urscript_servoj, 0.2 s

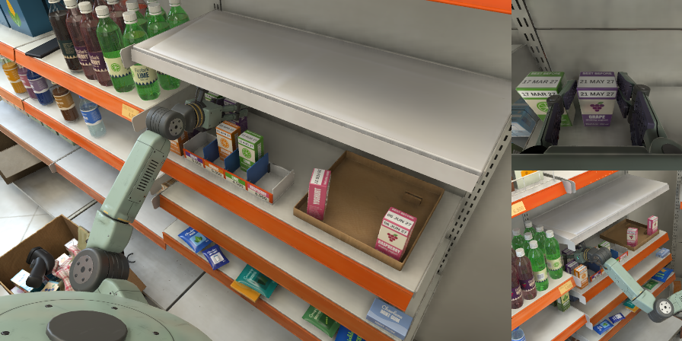R joints -58 90 54 82 92 52 4, 943 112 853, 87 -41 -29, -43 -90 0, 61. Torso joints 281. Base. Camera 70 -172 1417, 72 19 -67, 22 -97 -4
servoj([-1.0080, 1.5669, 0.9447, 1.4245, 1.6095, 0.9125, 0.0634])
rq_move(125)
set_torso([0.281])
set_base([0.000, 0.000, 0.0000])

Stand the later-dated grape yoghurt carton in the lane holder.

servoj([-1.0057, 1.5698, 0.9441, 1.4189, 1.6045, 0.9187, 0.0610])
rq_move(151)
